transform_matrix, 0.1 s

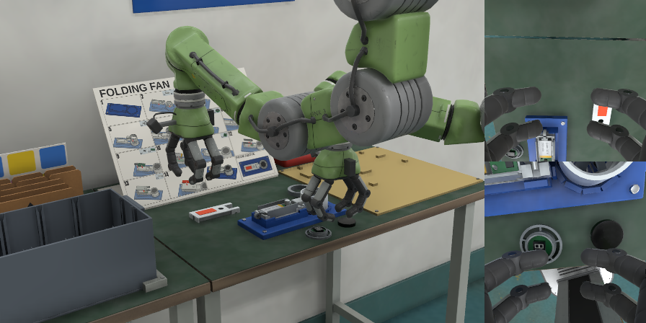R 344 -55 816, 0 1 -100, -29 -96 -1, 29, tips 18 -23 131, 18 22 131, -18 22 131, -18 -22 130. L 539 149 909, 0 0 -100, 98 -21 0, 45, tips 19 31 131, 18 -30 131, -18 -30 130, -18 30 131. Base. Camera -369 913 1327, 68 -67 -31, -71 -70 -3
right matrix: 0.956 -0.293 0.001 0.344 -0.293 -0.956 0.012 -0.055 -0.003 -0.012 -1.000 0.816; gripper: 0.029; thumb: 0.018 -0.023 0.131; index: 0.018 0.022 0.131; middle: -0.018 0.022 0.131; ring: -0.018 -0.022 0.130
left matrix: 0.214 0.977 0.001 0.539 0.977 -0.214 0.000 0.149 0.000 0.001 -1.000 0.909; gripper: 0.045; thumb: 0.019 0.031 0.131; index: 0.018 -0.030 0.131; middle: -0.018 -0.030 0.130; ring: -0.018 0.030 0.131
base: 0.000 0.000 0.000

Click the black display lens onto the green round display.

right matrix: 0.972 -0.234 0.001 0.335 -0.234 -0.972 0.004 -0.095 0.000 -0.004 -1.000 0.815; gripper: 0.033; thumb: 0.018 -0.024 0.131; index: 0.018 0.025 0.131; middle: -0.018 0.025 0.131; ring: -0.018 -0.025 0.130
left matrix: 0.214 0.977 0.001 0.538 0.977 -0.214 0.001 0.148 0.001 0.001 -1.000 0.909; thumb: 0.019 0.030 0.131; index: 0.018 -0.030 0.130; ring: -0.018 0.030 0.130
